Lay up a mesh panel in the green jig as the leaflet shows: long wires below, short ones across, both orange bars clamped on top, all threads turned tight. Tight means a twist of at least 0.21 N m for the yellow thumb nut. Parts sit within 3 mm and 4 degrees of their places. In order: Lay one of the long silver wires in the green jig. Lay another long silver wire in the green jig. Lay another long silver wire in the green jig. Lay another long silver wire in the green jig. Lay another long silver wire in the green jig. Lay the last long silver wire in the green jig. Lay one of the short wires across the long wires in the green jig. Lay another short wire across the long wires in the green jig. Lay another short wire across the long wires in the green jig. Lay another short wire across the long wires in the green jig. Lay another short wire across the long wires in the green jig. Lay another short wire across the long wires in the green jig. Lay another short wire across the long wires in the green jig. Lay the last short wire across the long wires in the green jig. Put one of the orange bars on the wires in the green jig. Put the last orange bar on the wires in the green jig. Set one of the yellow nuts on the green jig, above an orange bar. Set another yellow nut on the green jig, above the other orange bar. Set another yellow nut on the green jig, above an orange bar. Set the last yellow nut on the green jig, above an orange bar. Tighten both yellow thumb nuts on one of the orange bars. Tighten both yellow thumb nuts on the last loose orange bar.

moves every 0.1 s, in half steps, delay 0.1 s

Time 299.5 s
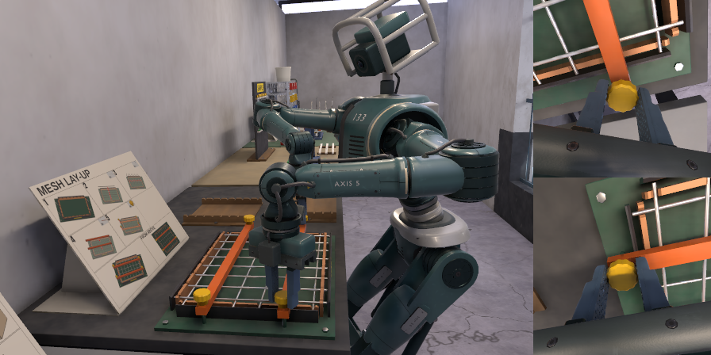C513 R521596532501600500475500403031e500527602 L505597422500600500574500432031e580539416

R496500499501612502500 L501500504500614500500
R496500499501586502500 L501500504500588500500
R496500499502542500500 L501500504500544500500
hold
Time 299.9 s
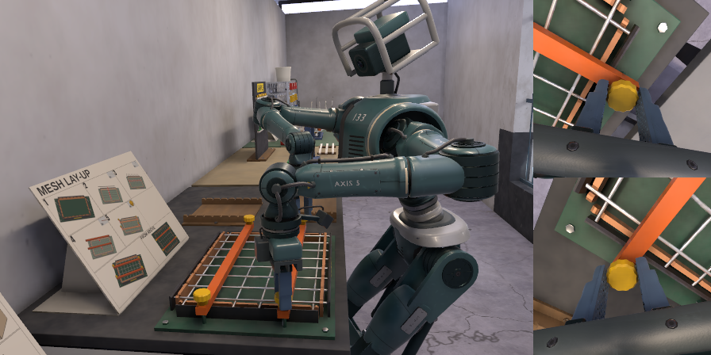C513 R521596531500600500419500442031e500525602 L505597422500600500513501401031e580538416

hold
R496500499502500500512 L501500504500500498512
hold
hold
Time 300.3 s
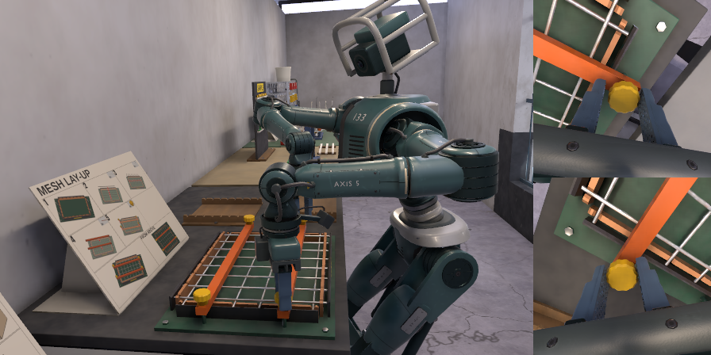C513 R521596531500600500418500443040e500525602 L505597423500600501512501401043e580539416

hold
R501500502500492500500 L500498500500494502500
R500500502500454500500 L500498500500456500500
R500500500500412500500 L500500500500414500500
